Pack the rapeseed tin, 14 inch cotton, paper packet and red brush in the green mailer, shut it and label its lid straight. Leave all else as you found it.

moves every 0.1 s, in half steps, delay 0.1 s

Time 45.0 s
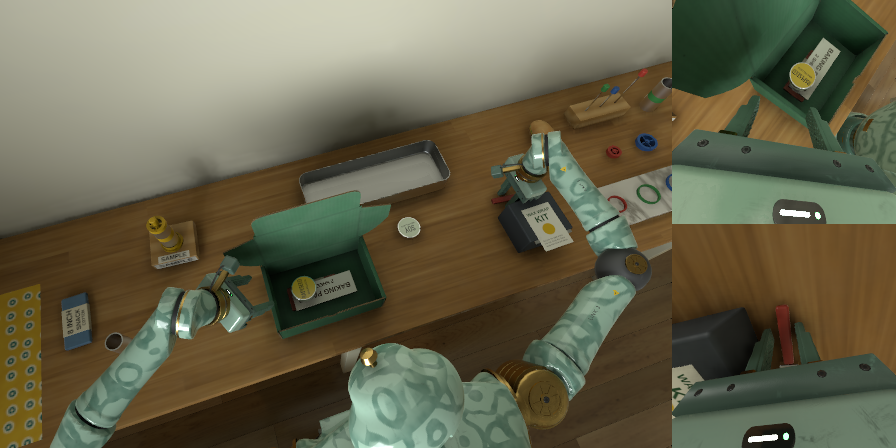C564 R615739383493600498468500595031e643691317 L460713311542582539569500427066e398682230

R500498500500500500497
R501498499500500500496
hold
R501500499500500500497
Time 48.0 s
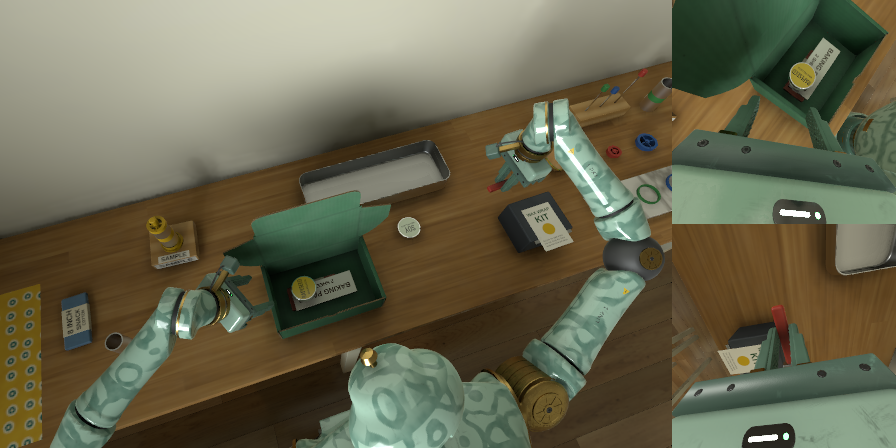C564 R593699370494600498461499592016e634671318 L460713311542582539569500427066e398682230

R391462435499490501500
R385480433500490503500
R382494430500490503500
R379498430499490501500
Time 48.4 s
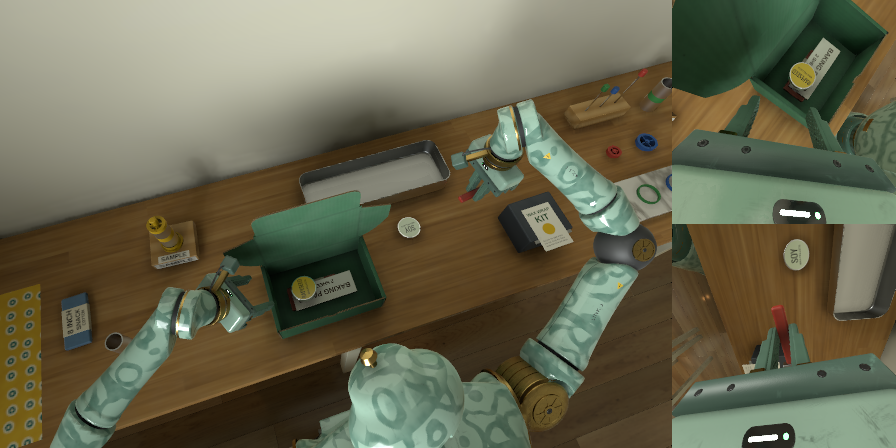C564 R570691357494600497455500589016e626667322 L460713311542582539569500427066e398682230

R381502429499490501500
R382502430500488503500
R381502429499488504500
R381506429497490503500
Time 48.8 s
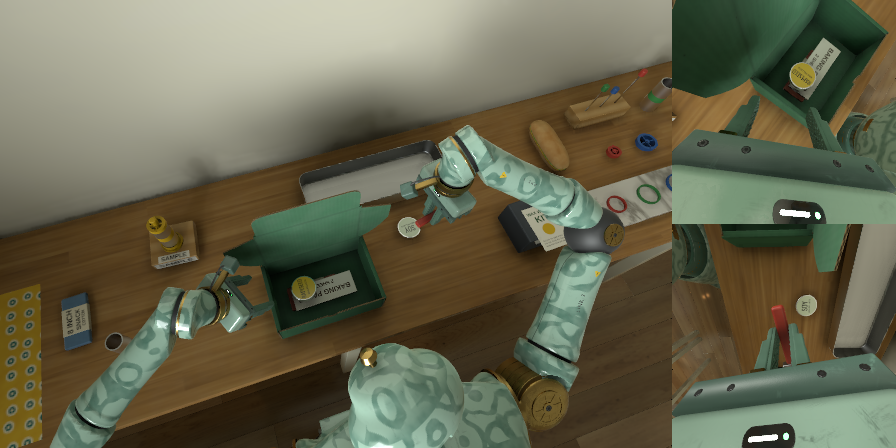C564 R549691344495600497449500586016e615666327 L460713311542582539569500427066e398682230

R382516430499490501500
R384530431499490501500
R388546433499490504500
R395558437499490504500
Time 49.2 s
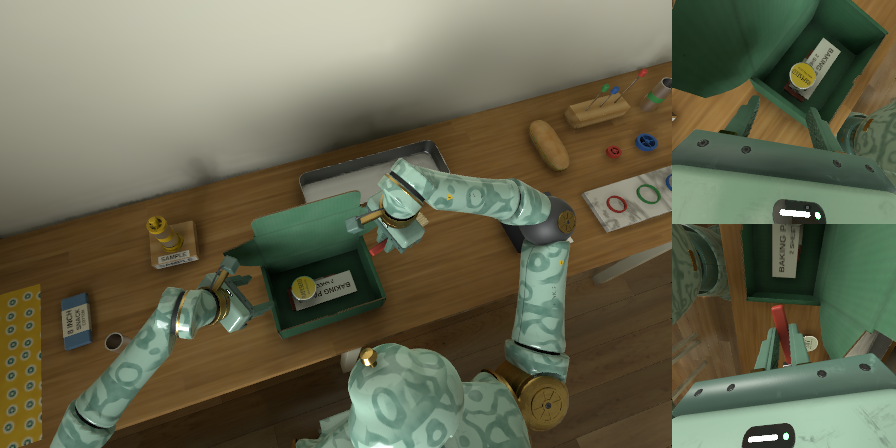C564 R524695330496600496443500582016e594666331 L460713311541582539569500427066e398682230

R403568441499492501500
R407572445499492501500
R424562455499494504500
R448546468499496504500
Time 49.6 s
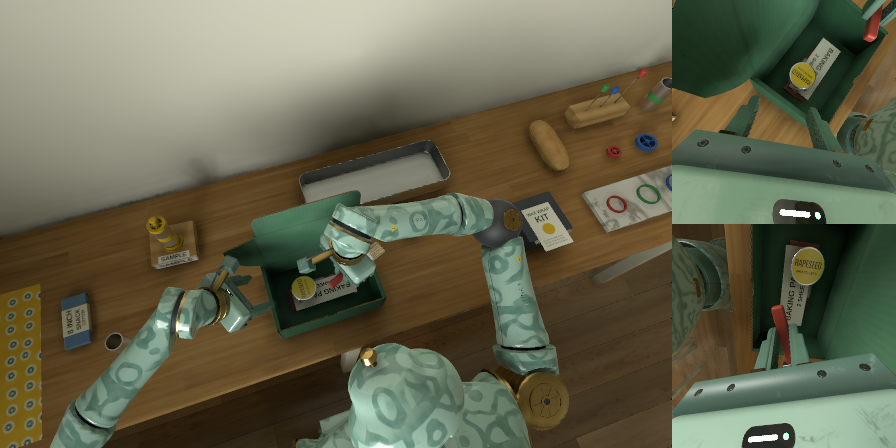C564 R504708317496600496438501578016e574673333 L460713311542582539569500427066e398682230

R472524483
R490508493
hold
R501500499500498500500
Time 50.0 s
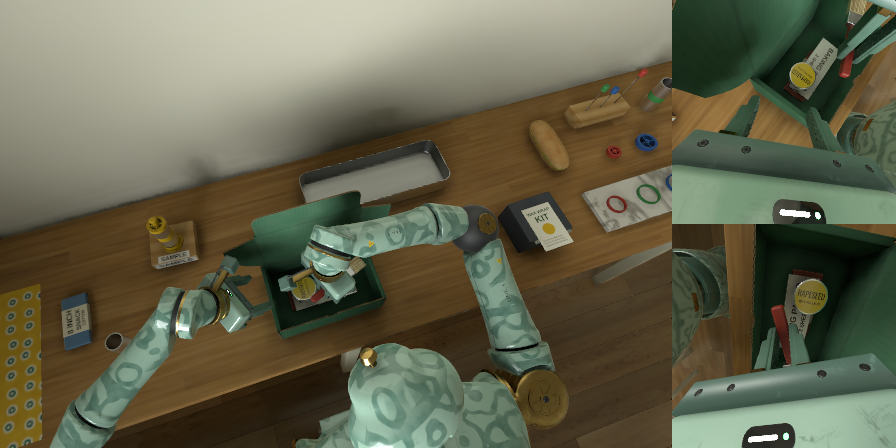C564 R496714313494600495436500577016e567677333 L460713311542582539569500427066e398682230

hold
hold
R497526494500502500500
R494556492500504500500
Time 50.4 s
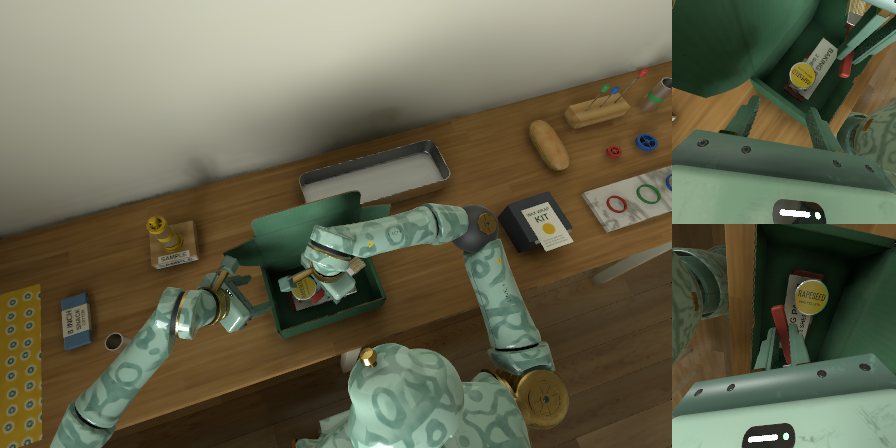C564 R496714313495600495436500577016e567677333 L460713311542582539569500427066e398682230

R495572493e492556512
R498572496
R501558499
R501538499
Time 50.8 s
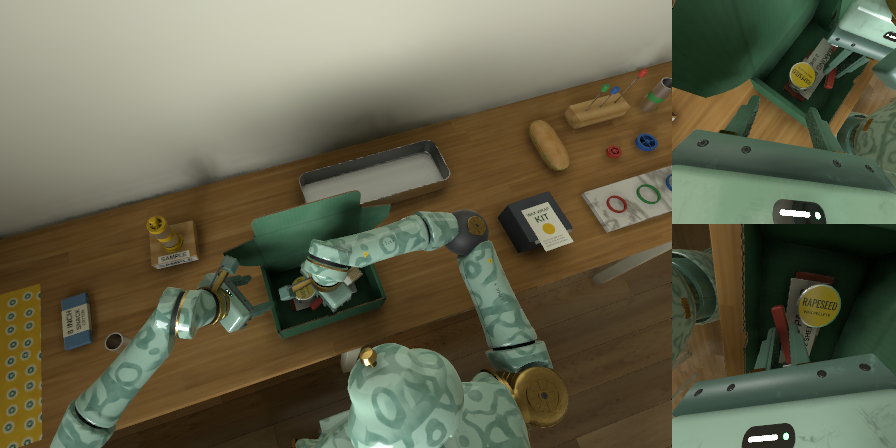C564 R495730312495600495437500578016e566689335 L460713311542582539569500427066e398683230

R501518499
R500506500500500500510
R500500500500500500508
hold
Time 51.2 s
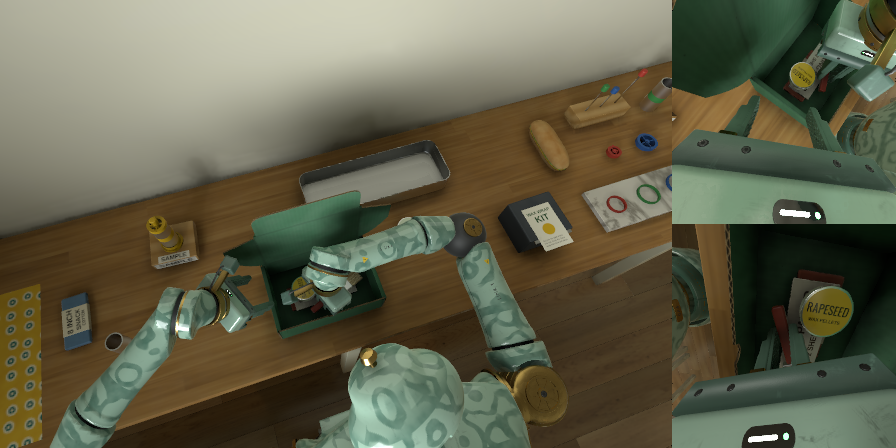C564 R495733312495600496437500578026e566691335 L460713311542582540569500427066e398683230

hold
hold
hold
R500474500 L479490481505498494500
R501448501 L453478465511498488500
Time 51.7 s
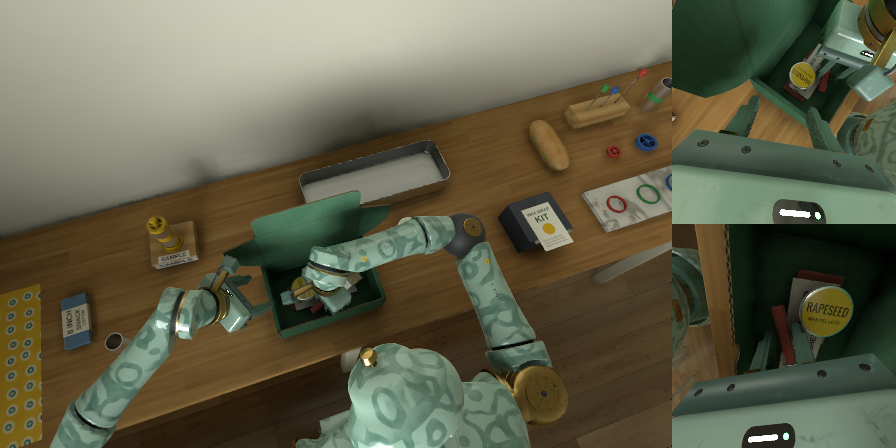C564 R495732313495600495437500578024e566689335 L458712310543581541569500428066e398684227

R503426500 L420466472515500484500
R512418505 L397460497519500482500
R536418511 L386460526519500482500
R560422512 L387462546516500482500
